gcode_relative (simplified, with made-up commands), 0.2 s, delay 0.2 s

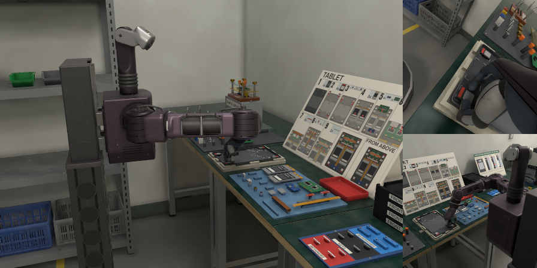R 416 60 14, -14 -13 -98, -7 99 -12, 10, tips 15 23 91, 15 54 92, 6 37 54, -8 35 49, -18 34 44. Base. Camera -13 -1329 565, 22 93 -28, 97 -23 -2

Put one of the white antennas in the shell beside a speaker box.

G91 G1 X-0.2 Y-0.4 Z8.5 A0.1 B0.1 C-0.8 S12.1
